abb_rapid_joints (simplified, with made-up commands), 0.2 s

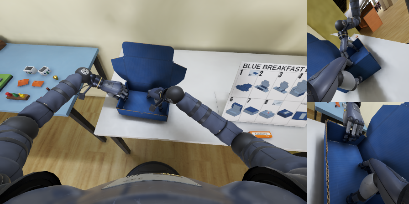R joints 26 22 -51 101 24 -64 17, 492 -16 16, 2 1 -100, 79 61 2, 95, tips 16 -7 124, 21 103 125, 4 104 125, -12 105 122, -28 102 104. L joints 42 38 -52 69 110 -74 -93, 511 163 31, -1 -29 -96, 20 94 -29, 4, tips 16 -41 122, 20 -59 125, 4 -60 125, -13 -61 121, -28 -64 109. Torso joints 720. Base. Head -1 58. Camera 117 -1 636, 53 -1 -85, -2 -100 0
T_ROB_R: MoveAbsJ [26.4,21.5,-50.9,101.4,23.8,-64.0,16.5], v10, fine, tool0;
T_ROB_R: g_MoveTo 95.2;
T_ROB_R: Set_thumb [16.5,-6.5,123.7];
T_ROB_R: Set_index [20.9,103.5,125.0];
T_ROB_R: Set_middle [4.1,103.9,125.4];
T_ROB_R: Set_ring [-12.5,104.6,122.0];
T_ROB_R: Set_little [-28.0,102.0,103.6];
T_ROB_L: MoveAbsJ [42.2,37.5,-52.2,69.4,109.7,-74.4,-93.3], v10, fine, tool0;
T_ROB_L: g_MoveTo 3.6;
T_ROB_L: Set_thumb [15.7,-40.8,122.4];
T_ROB_L: Set_index [19.8,-59.2,125.1];
T_ROB_L: Set_middle [3.5,-59.7,124.9];
T_ROB_L: Set_ring [-12.5,-60.7,120.8];
T_ROB_L: Set_little [-28.0,-63.7,109.5];
Set_torso [719.7];
Set_base [0.0,0.0,0.0];
Set_head [-1.2,58.3];

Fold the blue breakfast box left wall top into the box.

T_ROB_R: MoveAbsJ [26.5,21.3,-51.2,100.1,24.4,-64.1,16.2], v30, fine, tool0;
T_ROB_R: g_MoveTo 96.0;
T_ROB_R: Set_thumb [18.2,-6.0,123.7];
T_ROB_R: Set_index [20.9,104.5,124.6];
T_ROB_R: Set_middle [3.2,106.9,125.5];
T_ROB_R: Set_ring [-12.4,104.5,121.9];
T_ROB_R: Set_little [-28.3,103.6,103.2];
T_ROB_L: MoveAbsJ [41.1,35.6,-50.0,64.0,113.7,-77.0,-98.6], v150, fine, tool0;
T_ROB_L: g_MoveTo 0.0;
T_ROB_L: Set_thumb [18.7,-56.9,115.9];
T_ROB_L: Set_index [20.5,-49.7,121.6];
T_ROB_L: Set_middle [4.2,-54.7,122.4];
T_ROB_L: Set_ring [-11.5,-56.2,118.8];
T_ROB_L: Set_little [-26.8,-60.4,108.3];
